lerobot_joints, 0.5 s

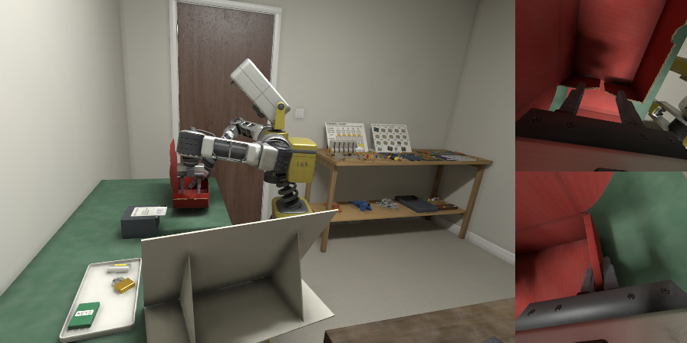R joints 99 59 -124 129 38 -56 82, 436 -205 25, 57 9 -81, 16 -99 0, 9. L joints 100 17 -103 101 97 -78 2, 394 12 78, 1 0 -100, -99 -17 -1, 57. Torso joints 401. Base. Camera 156 1174 517, -4 -96 -28, -100 3 6
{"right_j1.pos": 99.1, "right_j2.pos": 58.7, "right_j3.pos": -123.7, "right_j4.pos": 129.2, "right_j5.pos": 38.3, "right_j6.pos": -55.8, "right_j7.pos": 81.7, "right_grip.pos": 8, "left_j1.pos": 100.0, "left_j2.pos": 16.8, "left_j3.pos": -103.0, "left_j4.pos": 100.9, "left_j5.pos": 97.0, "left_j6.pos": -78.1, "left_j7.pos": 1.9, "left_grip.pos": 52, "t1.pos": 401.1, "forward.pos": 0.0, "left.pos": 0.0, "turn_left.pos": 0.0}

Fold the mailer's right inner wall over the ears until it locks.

{"right_j1.pos": 96.0, "right_j2.pos": 56.9, "right_j3.pos": -124.6, "right_j4.pos": 128.1, "right_j5.pos": 31.7, "right_j6.pos": -58.3, "right_j7.pos": 84.3, "right_grip.pos": 24, "left_j1.pos": 99.2, "left_j2.pos": 16.3, "left_j3.pos": -103.8, "left_j4.pos": 101.0, "left_j5.pos": 96.6, "left_j6.pos": -77.7, "left_j7.pos": 2.1, "left_grip.pos": 53, "t1.pos": 398.4, "forward.pos": 0.0, "left.pos": 0.1, "turn_left.pos": 0.0}
